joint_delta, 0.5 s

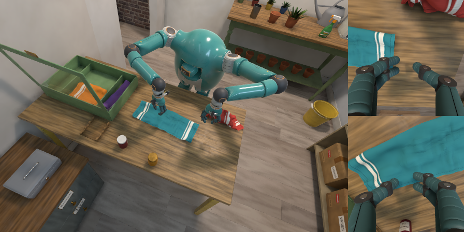R joints 111 40 -76 87 96 -91 -7, 504 -24 112, -4 -2 -100, 19 98 -3, 26, tips 0 -22 145, 12 21 147, -12 21 147. L joints 122 89 -93 118 -72 84 152, 428 285 163, -4 0 -100, -18 98 1, 24, tips 0 21 146, 12 -20 146, -12 -20 147. Torso joints 419. Base. Camera 1080 342 1021, -53 -23 -81, -52 85 9

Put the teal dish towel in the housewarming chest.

R514465508539491510376499t500499500i500500500m500500500 L517556517554506516503500t500500500i500500500m500500500 T501
